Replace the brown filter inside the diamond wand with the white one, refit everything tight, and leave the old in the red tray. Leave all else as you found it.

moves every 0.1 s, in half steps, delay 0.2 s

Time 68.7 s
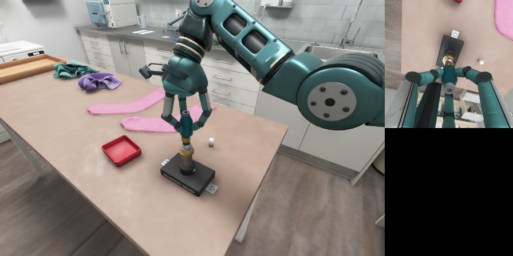C538 R496567346500600500581500559025t500479652i519511652m483510652e551536312

R566528521500536500500i480487489
R564542522501536499500i480487489
R557558518500536497500i480487489
R550570514499536499500i480487489
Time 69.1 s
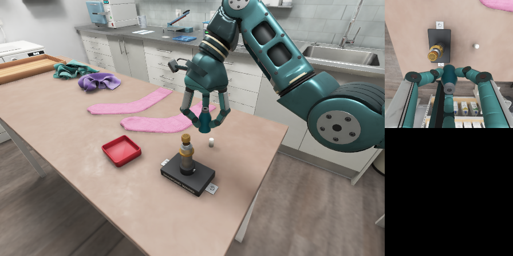C538 R510573350500600500594500534025t500479652i519511652m483510652e561549311

R540582513500536500500i480487489
R531590510501534499500i480487489
R521590506501532499500i480487489
R511584502500528500500i480487488
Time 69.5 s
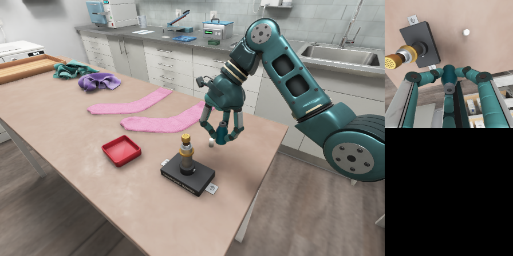C538 R519590353501600499600500508025t500479652i519511652m483510652e570561306

R506566500501522501500i480487488
R503546500503514500500i480487489
R500522500i480487489
R500506500500502500500i481487489
